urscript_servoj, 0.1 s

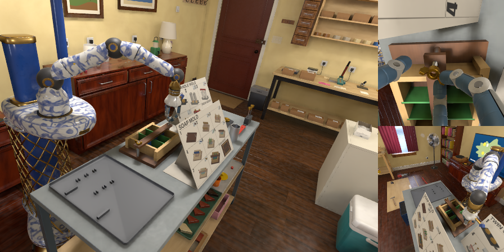R joints -49 54 -19 61 17 69 60, 515 378 966, -3 -2 -100, 87 -49 -2, 28, tips 0 -51 147, 7 3 146, -8 2 146. Torso joints 584. Base. Camera 1133 -594 1549, -40 79 -47, 85 51 13
servoj([-0.8595, 0.9475, -0.3379, 1.0709, 0.2946, 1.2065, 1.0558])
rq_move(205)
set_thumb([0.000, -0.051, 0.147])
set_index([0.007, 0.003, 0.146])
set_middle([-0.008, 0.002, 0.146])
set_torso([0.584])
set_base([0.000, 0.000, 0.0000])

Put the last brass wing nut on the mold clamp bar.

servoj([-0.8586, 0.9547, -0.3357, 1.0744, 0.2962, 1.1950, 1.0545])
rq_move(193)
set_index([-0.013, 0.001, 0.134])
set_middle([0.012, 0.001, 0.135])
